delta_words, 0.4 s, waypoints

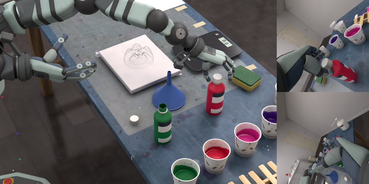R -163 670 850, 72 -14 68, 68 36 -64, 81, tips 13 -10 103, 18 89 104, 3 90 105, -11 90 102. L 219 958 1066, 24 97 -4, -96 25 15, 52, tips 12 -7 105, 18 -72 106, 3 -71 105, -10 -71 102. Camera 1104, -2 69 73, 100 3 0

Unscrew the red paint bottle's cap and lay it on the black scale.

R right 0 tipaway 0 L up 1 tipleft 1 close 13t500493500i500506500m500508500r500508500
